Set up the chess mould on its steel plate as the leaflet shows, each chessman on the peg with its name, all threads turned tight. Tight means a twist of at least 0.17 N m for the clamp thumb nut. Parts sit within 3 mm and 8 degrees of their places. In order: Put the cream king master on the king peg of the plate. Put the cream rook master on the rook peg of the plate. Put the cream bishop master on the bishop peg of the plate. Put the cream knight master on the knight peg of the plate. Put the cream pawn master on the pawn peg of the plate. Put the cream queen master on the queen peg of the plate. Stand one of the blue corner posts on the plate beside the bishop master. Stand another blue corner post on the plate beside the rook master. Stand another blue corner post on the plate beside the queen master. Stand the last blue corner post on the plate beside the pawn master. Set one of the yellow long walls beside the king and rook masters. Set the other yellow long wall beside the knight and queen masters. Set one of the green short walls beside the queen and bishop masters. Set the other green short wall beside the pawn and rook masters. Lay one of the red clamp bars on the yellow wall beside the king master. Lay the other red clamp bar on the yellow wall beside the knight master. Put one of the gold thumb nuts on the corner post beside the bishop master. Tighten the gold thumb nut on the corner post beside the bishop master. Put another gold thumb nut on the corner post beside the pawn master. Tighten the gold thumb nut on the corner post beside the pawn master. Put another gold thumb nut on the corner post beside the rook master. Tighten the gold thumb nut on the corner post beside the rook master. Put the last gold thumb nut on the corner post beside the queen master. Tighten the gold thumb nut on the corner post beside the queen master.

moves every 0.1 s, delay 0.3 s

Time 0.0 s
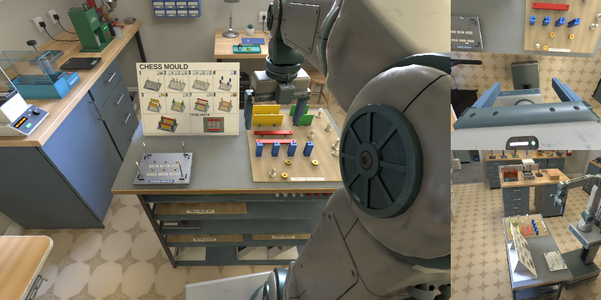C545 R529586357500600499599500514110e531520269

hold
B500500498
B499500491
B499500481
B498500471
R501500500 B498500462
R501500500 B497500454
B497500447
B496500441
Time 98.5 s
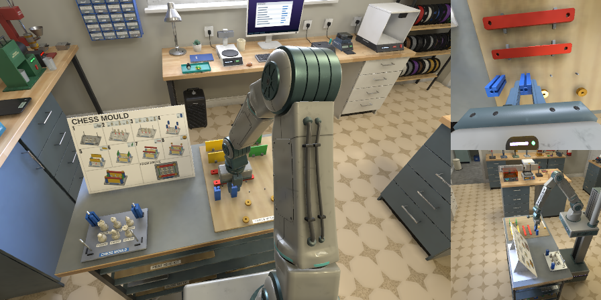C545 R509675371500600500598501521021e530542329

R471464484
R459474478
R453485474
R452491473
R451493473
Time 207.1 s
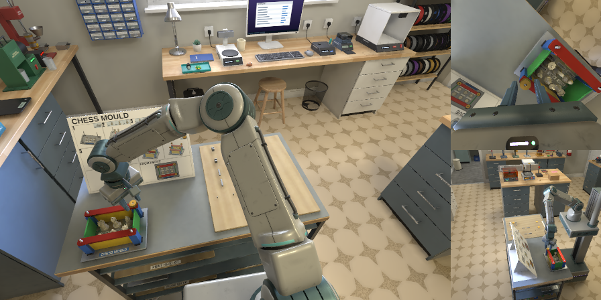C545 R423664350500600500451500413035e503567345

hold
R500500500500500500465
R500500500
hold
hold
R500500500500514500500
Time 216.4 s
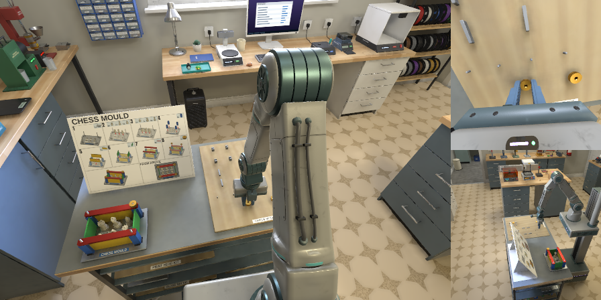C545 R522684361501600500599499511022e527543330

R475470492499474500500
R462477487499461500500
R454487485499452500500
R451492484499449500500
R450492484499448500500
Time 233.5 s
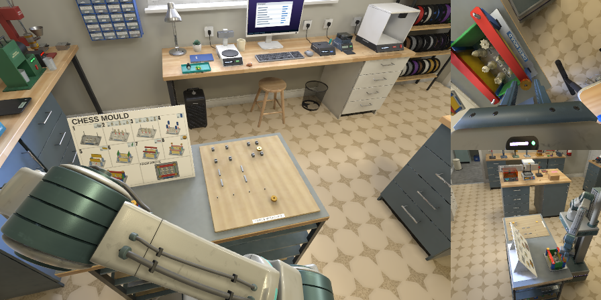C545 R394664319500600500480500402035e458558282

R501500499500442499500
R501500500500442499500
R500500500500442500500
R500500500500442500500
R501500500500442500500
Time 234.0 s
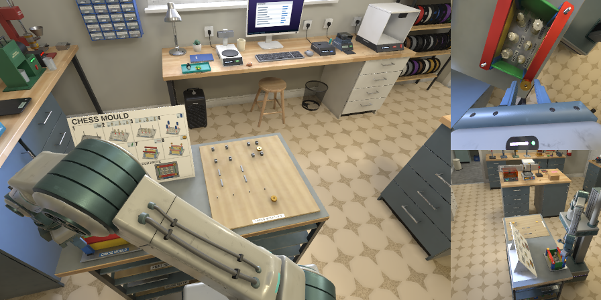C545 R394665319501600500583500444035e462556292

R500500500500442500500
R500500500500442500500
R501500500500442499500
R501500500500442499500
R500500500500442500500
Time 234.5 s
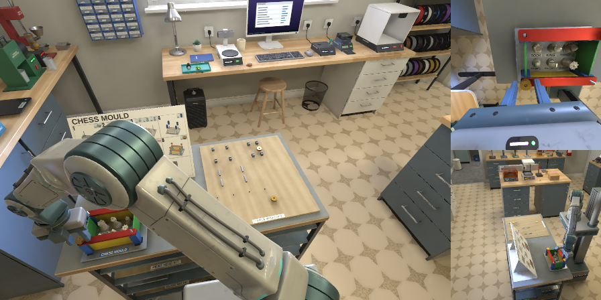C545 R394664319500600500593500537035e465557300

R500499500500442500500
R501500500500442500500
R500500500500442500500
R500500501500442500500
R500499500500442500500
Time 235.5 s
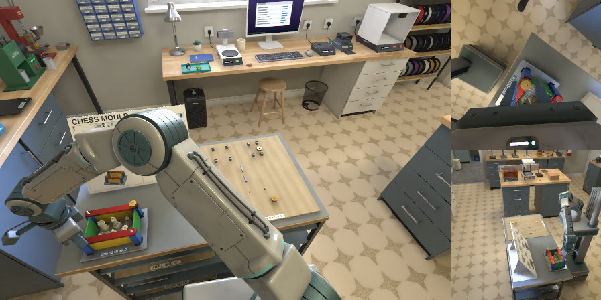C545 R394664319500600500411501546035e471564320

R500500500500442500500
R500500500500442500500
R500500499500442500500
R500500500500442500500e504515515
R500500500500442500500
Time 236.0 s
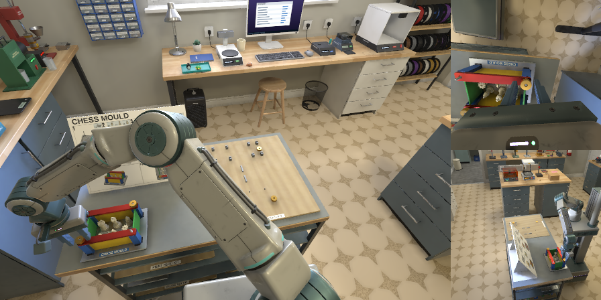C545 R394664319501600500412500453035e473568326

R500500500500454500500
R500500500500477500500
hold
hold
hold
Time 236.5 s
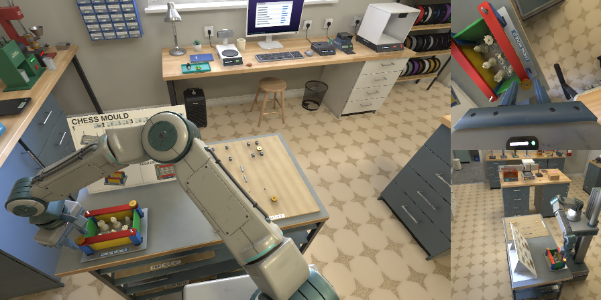C545 R393664319500600500488500401035e475575333

hold
hold
R501501499
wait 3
R500499500500500500465
hold
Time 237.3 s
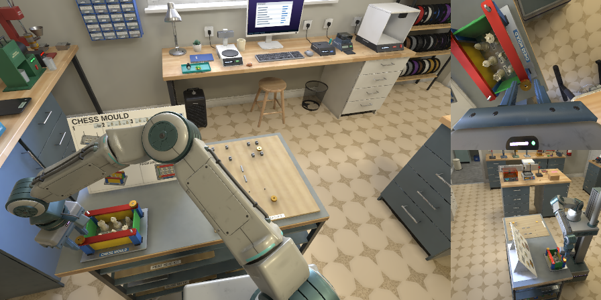C545 R393664319500600500488500401035e475575333

hold
hold
R500500500500513500500
R500500500500536500500
R500500500500552501500
R501500500500558501500
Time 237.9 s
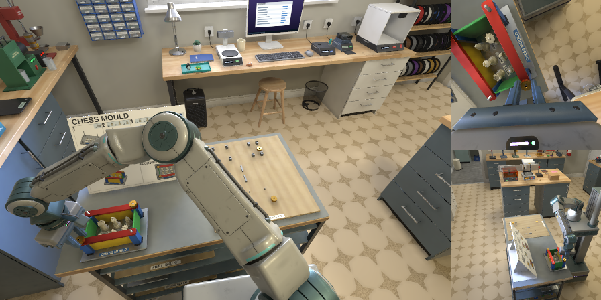C545 R393664319501600500486500401022e474575333

R501500500500558500500
R501500500500558500500e497490489
R501500500500558500500
R501500501500558500500
R501500501500559500500
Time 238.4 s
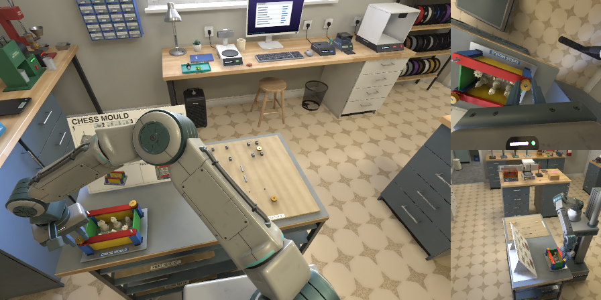C545 R394664319500600500415500447022e473569327

R502500500500559500500
R502500500500558500500
R502500500500558500500
R502500500500558500500
R502500500500558500500
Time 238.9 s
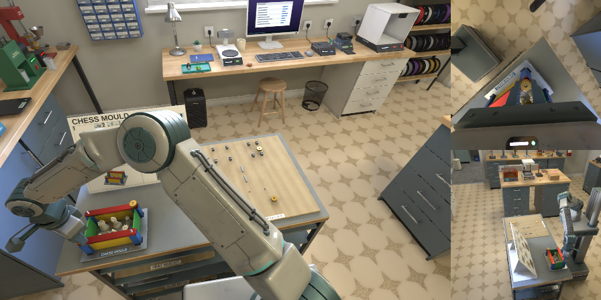C545 R394665319500600500413500550022e471564320

R502500500500558500500
R502500500500559500500
R502500500500559499500
R502500499499558499500
R502500499499558500500
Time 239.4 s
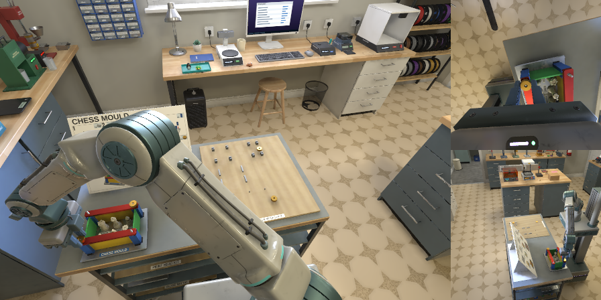C545 R394665319500600500503500600022e468559311

R501500499500558500500
R501500499500558500500
R501500500499558500500
R501500500499558500500
R501500500500558500500
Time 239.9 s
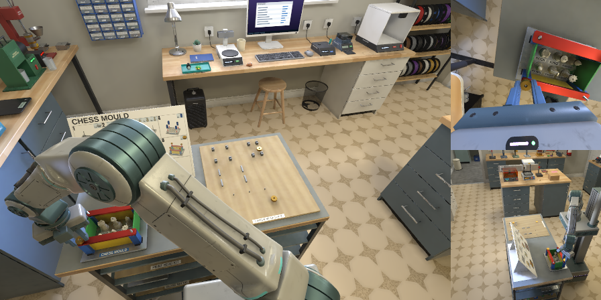C545 R394665319500600500590500544022e465557301

R501500500500558500500
R501500500500558500500
R501500500500558500500
R501499500500558500500e495502485
R500499500500558500500
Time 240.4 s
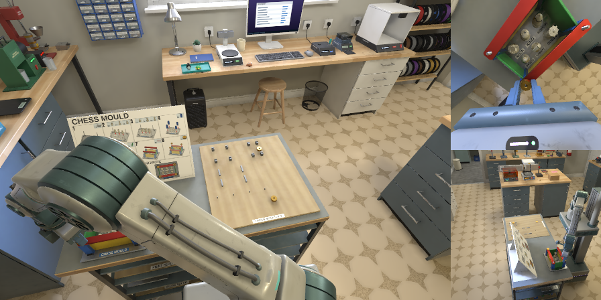C545 R394665319500600500581500441022e461557291

R500499500500558500500
R500499500500545500500
R500499500500522500500e496503490
R500499500500506500500
hold
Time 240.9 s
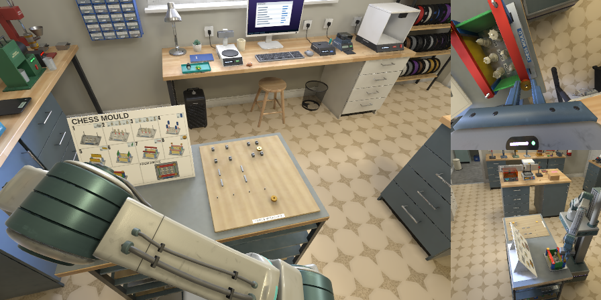C545 R394665319500600500477500403022e458558281

hold
hold
hold
R500498501
hold
hold
R500498501500500500513
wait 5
R500501500500487500500
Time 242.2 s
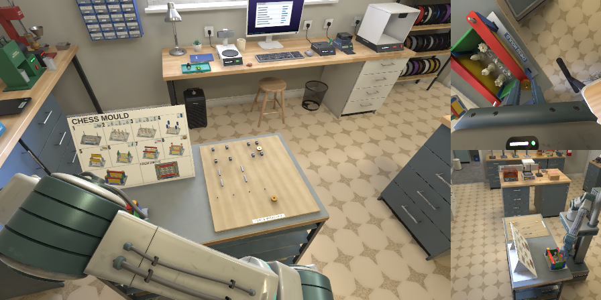C545 R394665319501600500467500406022e457559280

R501501499500464500500
R501500500500448500500
R501500500500442500500
R500500500500441500500
R500500500500442500500
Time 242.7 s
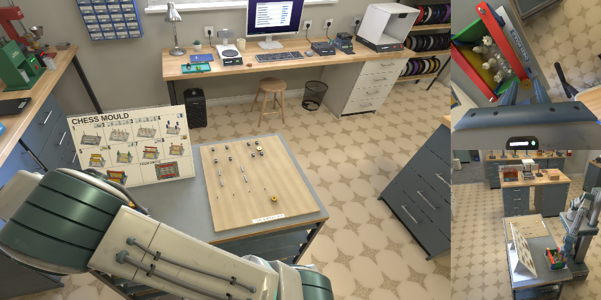C545 R394665319500600500500500400035e458558284

R500499500500442500500
R501500500501442500500
R501500499500442500500
R501500499500442500500
R500500500500442500500
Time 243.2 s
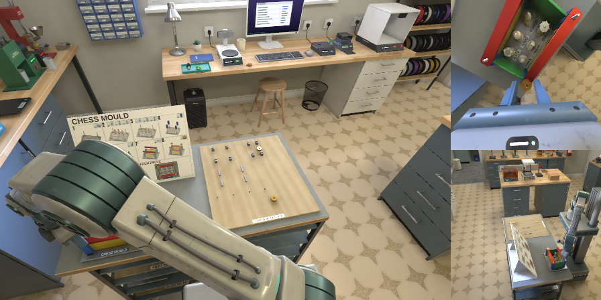C545 R394665319500600500589500454035e462556293

R500500500500441499500
R500500500500441499500
R501500501500442500500
R501500501500442500500
R500499500500442500500
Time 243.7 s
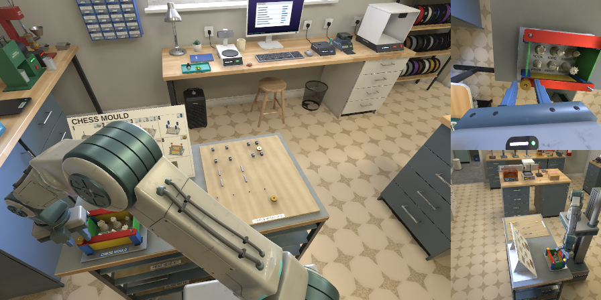C545 R394665319501600500582500557035e465557302

R500499500500442500500
R501500501500442500500
R501500501500442500500
R500500500500442500500
R500500500500442500500
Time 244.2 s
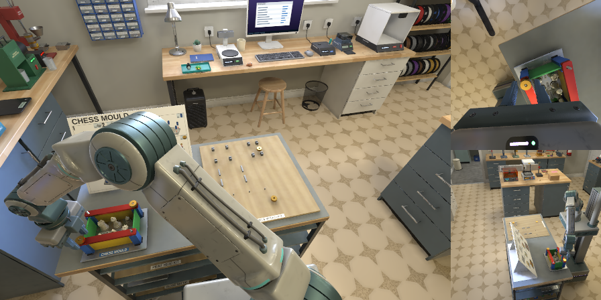C545 R394664319500600500498500600035e468559310

R500500500500442500500
R500500500500442500500
R500500499500441500500
R500500500500441500500
R500500500500442500500
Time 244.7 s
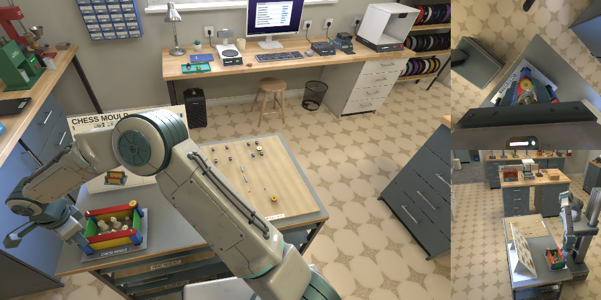C545 R394664319501600500407501536035e471564321

R500500500500442500500e505514517
R500500500500442500500
R500500500500442500500
R500500499500442500500
R500500499500454500500
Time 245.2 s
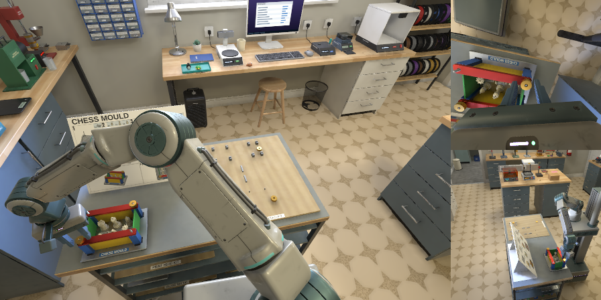C545 R394664319501600500418501442035e473569327

R500500500500477500500
hold
hold
R500500500500501500465
hold
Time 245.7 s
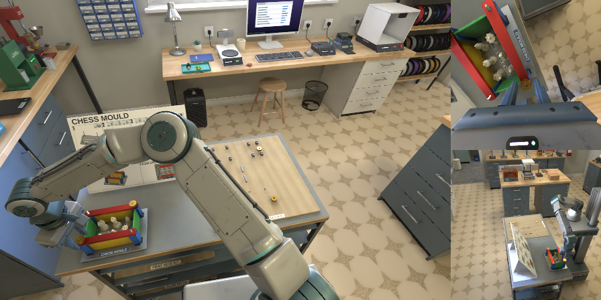C545 R393664319501600500490500400035e474575332

hold
hold
R500500500500504500500
R500500500500523500500
R500500500500544501500
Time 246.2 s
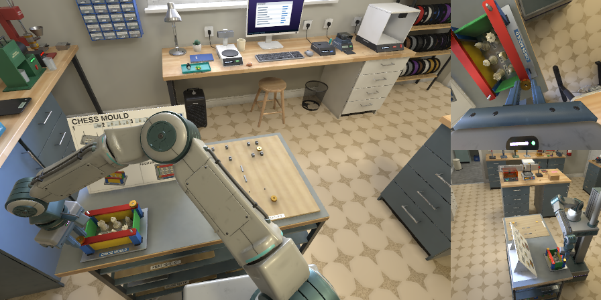C545 R393664319501600500489500401022e474575332

R501500501500554501500
R501500501500556500500e498490490
R501500501500557500500
R501500501500557500500
R501500500500556500500
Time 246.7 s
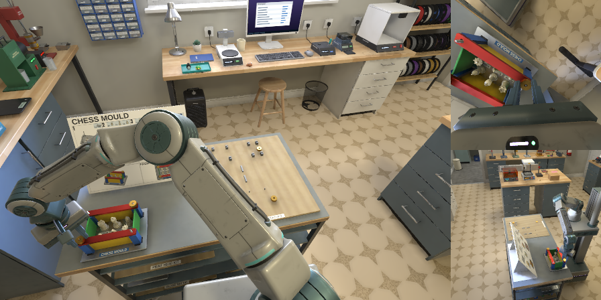C545 R393664319500600500425500434022e474570328

R501500501500556500500
R501500501500556500500
R501500501500556500500
R501500500500557500500
R501500500500557500500
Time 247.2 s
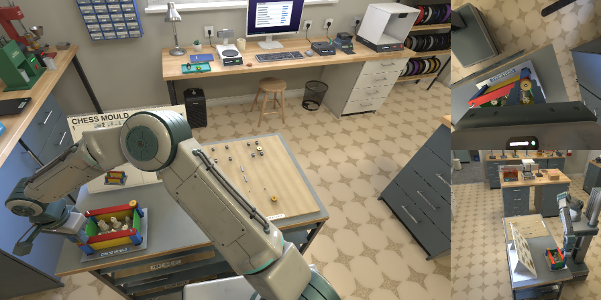C545 R394664319500600500405500533022e471564321

R501500500500556500500
R501500500500556500500
R501500501500556500500
R501500500500557500500
R501500500500557500500
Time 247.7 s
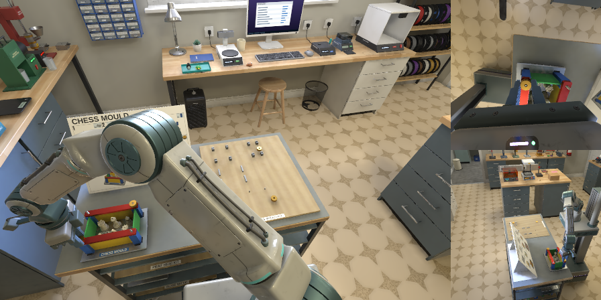C545 R394664319500600500481500598022e468559311

R501500500500556500500
R501500500500556500500
R501500500499556500500
R501500500499556500500
R501500500500556500500
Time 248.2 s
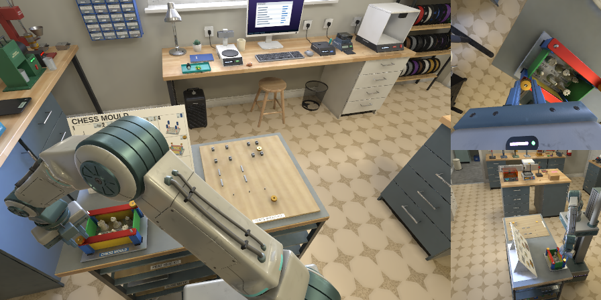C545 R394665319500600500569500573022e466557304

R501500500500556500500
R501500501500556500500
R501500501500557500500e495500486
R501500501500557500500
R501500501500556500500
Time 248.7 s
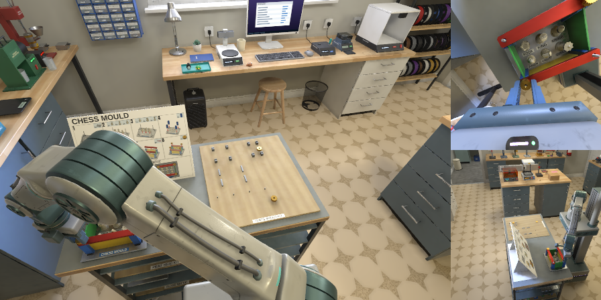C545 R394665319500600500597500477022e463556294

R501499501500556500500
R501499501500557500500
R501499501500553500500
R499499500500533500500
R499499501501513500500
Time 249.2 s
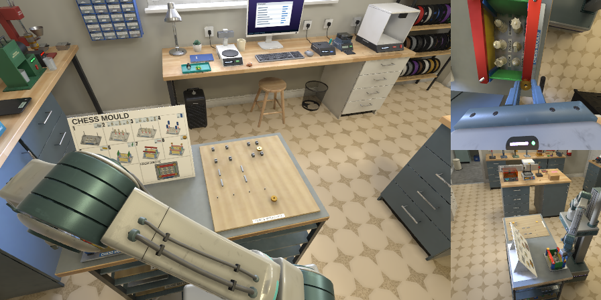C545 R394665319500600499518499402022e459558284

hold
hold
R500499501500511501500
R500499501500521501500
R500499501500517500500
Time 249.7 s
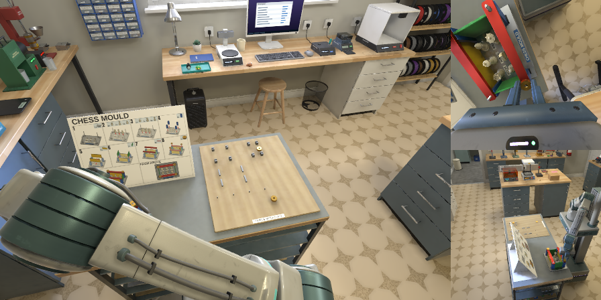C545 R394665319501600500488500401021e458558282

hold
hold
hold
R500498501501500500513
hold
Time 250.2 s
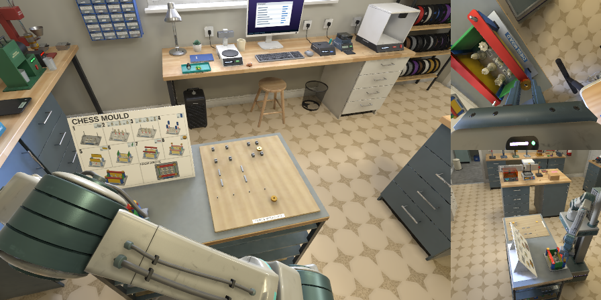C545 R394665319500600499469499405022e457559280

hold
R500500499500500500500
R500499499
R502489500
R506479501500499500500
R522480506500494500500
R539489512500490500500
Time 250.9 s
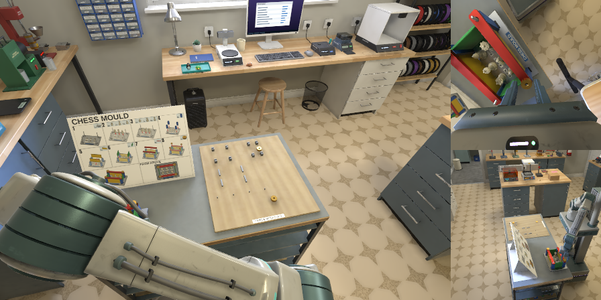C545 R394664319500600500468500405035e458558280

R549497516500488500500
R552501516500487499500
R552504516500486499500
R552504516500486500500
R553503517500487500500
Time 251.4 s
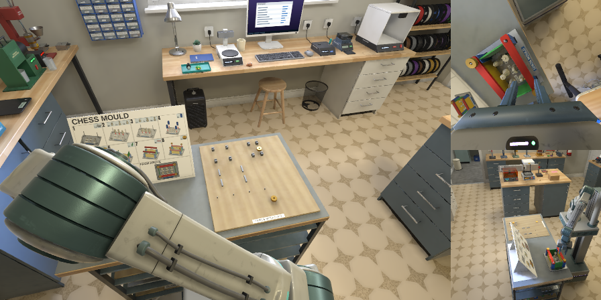C545 R411657324500600500483500401035e470546283

R553503516500487499500
R552504516500486499500
R552504516500486499500
R552504516500487499500
R552504516500487499500
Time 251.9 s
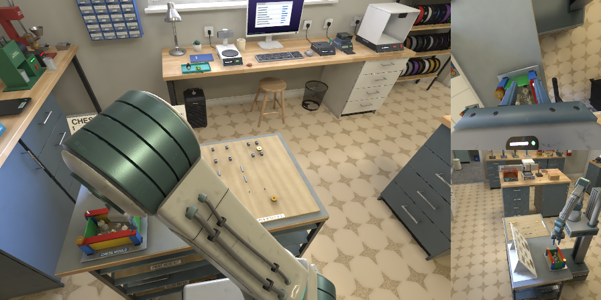C545 R439659333500600500508500400035e483537290

R552504516500487499500
R552503516500487500500
R552503516500486500500
R553504516500486499500
R553504516500487499500
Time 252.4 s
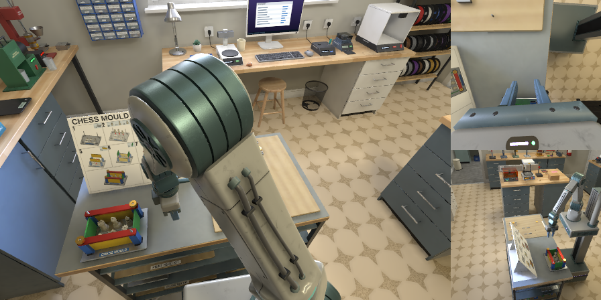C545 R464661340501600500531500405035e494533296

R552504516500487499500
R552504516500486499500
R552504516500486499500
R552503516500487499500
R553503516500487499500
